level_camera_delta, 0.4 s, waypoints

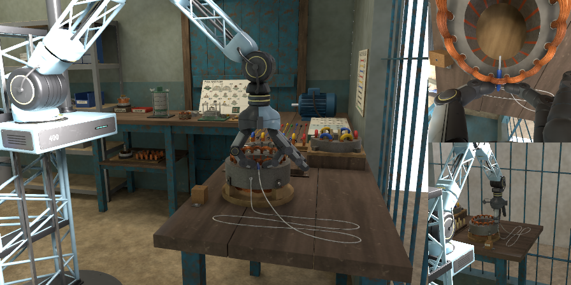R 119 291 949, 0 100 0, 100 0 -8, 16, tips 0 -21 158, 30 125 157, 0 19 160, -30 122 160. Base. Camera 406, -1 22 98, 100 3 0

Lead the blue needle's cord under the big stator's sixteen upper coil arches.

R500456501500500500507t500497500i500500500m500503500r500504496 B500500500
